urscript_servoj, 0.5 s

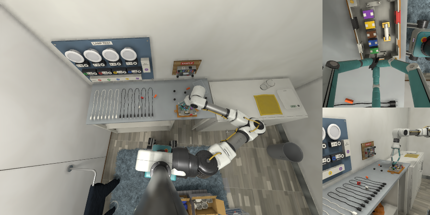R joints 74 58 -79 133 82 -82 -77, 476 -141 85, 1 20 -98, -87 48 9, 5, tips 0 -14 199, 4 4 198, -6 3 198. Torso joints 340. Base. Camera 107 5 1042, 34 4 -94, 10 -99 0
servoj([1.2992, 1.0124, -1.3763, 2.3243, 1.4226, -1.4319, -1.3477])
rq_move(247)
set_thumb([0.000, -0.014, 0.199])
set_index([0.004, 0.004, 0.198])
set_middle([-0.006, 0.003, 0.198])
set_torso([0.340])
set_base([0.000, 0.000, 0.0000])

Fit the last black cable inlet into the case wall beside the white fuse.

servoj([1.2172, 1.2444, -1.3778, 2.4390, 1.4810, -1.2555, -2.0861])
rq_move(255)
set_thumb([0.000, -0.003, 0.195])
set_index([0.000, -0.006, 0.195])
set_middle([-0.004, -0.004, 0.196])
set_base([0.000, 0.000, 0.0001])
